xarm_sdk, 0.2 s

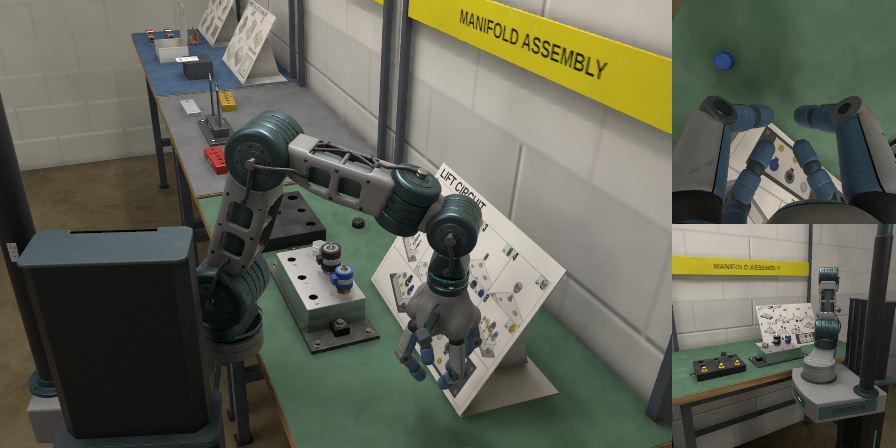R -163 -471 1005, 1 1 -100, 97 25 1, 35, tips 0 -28 157, 27 0 157, 0 27 157, -27 0 157. Base. Camera -922 -248 1701, 87 -7 -49, -7 -100 1
arm.set_servo_cartesian([-163.3, -470.7, 1004.9, 179.3, -0.5, 104.6])
arm.set_gripper_position(188)
arm.move_thumb(0.0, -27.6, 157.4)
arm.move_index(27.1, 0.0, 157.4)
arm.move_middle(0.0, 26.8, 157.3)
arm.move_ring(-27.2, 0.0, 157.1)
base.move(0.0, 0.0, 0.0)

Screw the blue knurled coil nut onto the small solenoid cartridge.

arm.set_servo_cartesian([-215.6, -494.4, 987.7, 180.0, 0.2, 110.6])
arm.move_thumb(0.0, -27.2, 156.7)
arm.move_index(27.6, 0.0, 157.1)
arm.move_middle(0.0, 27.1, 157.0)
arm.move_ring(-27.6, 0.0, 157.3)
